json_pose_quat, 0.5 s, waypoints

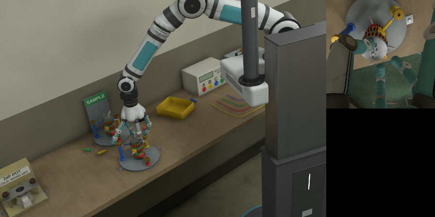R 226 592 138, 0 0 -100, -80 -61 0, 41, tips 0 -29 147, 110 -36 132, 17 23 146, -17 23 146, -113 -37 129. Base. Camera -1180 730 1078, 84 -16 -51, -27 -95 -14
{"arm": {"position": [0.226, 0.592, 0.138], "rotation": [0.000, -0.896, 0.444, -0.002], "gripper": 0.041, "thumb": [0.000, -0.029, 0.147], "index": [0.110, -0.036, 0.132], "middle": [0.017, 0.023, 0.146], "ring": [-0.017, 0.023, 0.146], "little": [-0.113, -0.037, 0.129]}, "base": [0.000, 0.000, 0.000]}

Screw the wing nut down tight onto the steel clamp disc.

{"arm": {"position": [0.228, 0.601, 0.134], "rotation": [0.000, -0.946, 0.323, -0.001], "index": [0.113, -0.037, 0.128], "middle": [0.017, 0.022, 0.146], "little": [-0.112, -0.037, 0.129]}}
